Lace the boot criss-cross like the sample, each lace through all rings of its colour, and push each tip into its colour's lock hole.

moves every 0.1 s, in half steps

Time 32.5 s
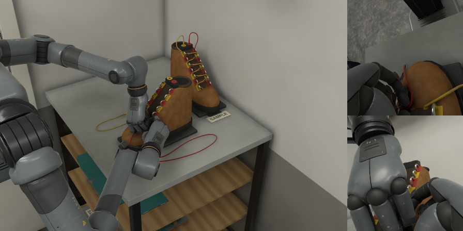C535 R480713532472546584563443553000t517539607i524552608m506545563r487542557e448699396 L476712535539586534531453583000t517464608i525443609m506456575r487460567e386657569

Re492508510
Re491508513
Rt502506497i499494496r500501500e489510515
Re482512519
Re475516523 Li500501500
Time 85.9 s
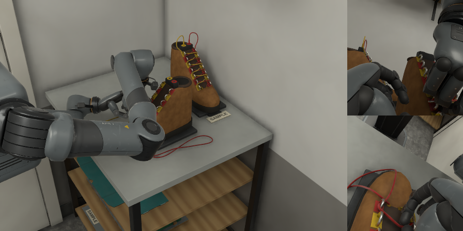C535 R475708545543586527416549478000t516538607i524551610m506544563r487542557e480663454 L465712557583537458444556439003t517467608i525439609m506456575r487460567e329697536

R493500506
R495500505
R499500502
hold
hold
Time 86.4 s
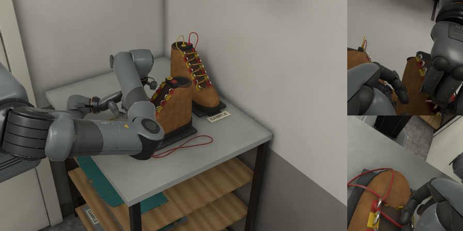C535 R474708546543586527416549478000t516537607i524551610m506544563r487542557e480663455 L466712557583537458444556439003t517467608i525439609m506456575r487460567e329697536

hold
hold
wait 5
L522484480500502502500
L540470461502504501500
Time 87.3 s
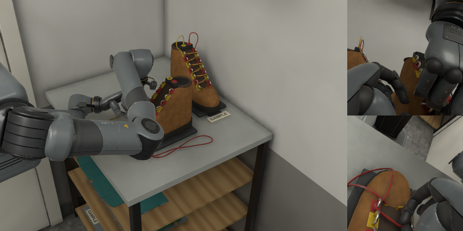C535 R474708546543586527416549478000t516537607i524551610m506544563r487542557e480663455 L469710554582538457443556440003t517467608i525439609m506456575r487460567e330698536

L533478467502502501500
L516492482
L506500490
L503500495
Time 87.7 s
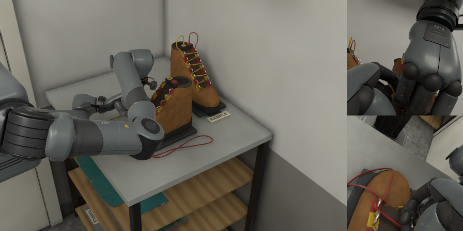C535 R474708546543586527416549478000t516537607i524551610m506544563r487542557e480663455 L472708550582539457443556440003t517467608i525439609m506456575r487460567e334700535

hold
hold
L500500500t501496500i500502500
Lt500494500i499505500
hold
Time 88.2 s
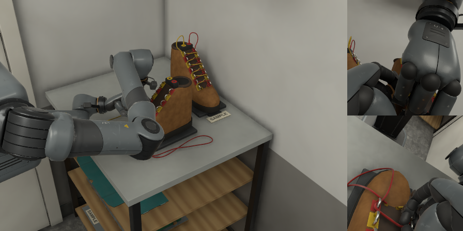C535 R474708546543586527416549478000t516537607i524551610m506544563r487542557e480663455 L472708550582539457443556440000t517464608i525441609m506456575r487460567e334700535

Lt500496500i500505500
Lt500502500i499505500
Li499505500
Lt500499499i500500499
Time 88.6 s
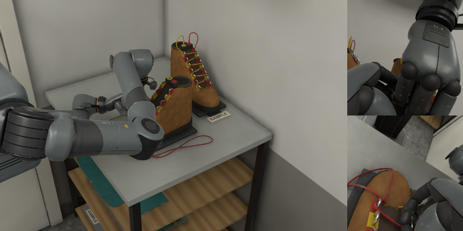C535 R474708546543586527416549478000t516537607i524551610m506544563r487542557e480663455 L472708550582539457443556440000t517464608i524448609m506456575r487460567e334700535

Lt501495498i500501498m500500498r500500498
Lt501496498i500500499m500500497r500500497
Lm500500497r500500497
Lt500498499i500502499m500500497r500500497
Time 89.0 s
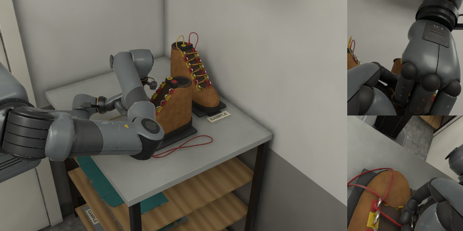C535 R474708546543586527416549478000t516537607i524551610m506544563r487542557e480663455 L472708550582539457443556440000t518462607i524447608m506456572r487460564e334700535

Lm500500497r500500497
Lm500500497r500500497
Lt500498500m500500497
Lm500500497r500499498
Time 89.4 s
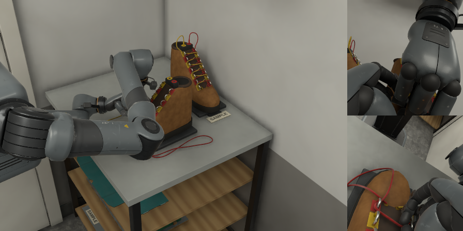C535 R474708546543586527416549478000t516537607i524551610m506544563r487542557e480663455 L472708550582539457443556440000t517462607i524447608m506456568r487460561e334700535

Rm500501500r500501500 Li500503498m500500497r500499498
Rt502504498i500497497m500500504r500500502 Lt501497499
Rt501500500i500503499m500498507r500499505 Lr500499498
Rt501498500i501506499m500500507r500497508 Lm500500499
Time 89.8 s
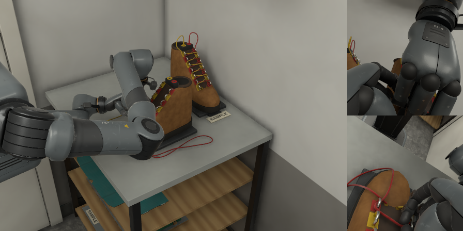C535 R474708546543586527416549478000t517537607i524552609m506544567r487542559e480663455 L473708550582538457443556440000t517461607i524447608m506456566r487459559e334700535

Rm500500506r500498507 Lt500497499i500504498r500499499
Ri501505500m500501505 Lm500499499r500499499
Rm500500504 Lm500499499
R499498496
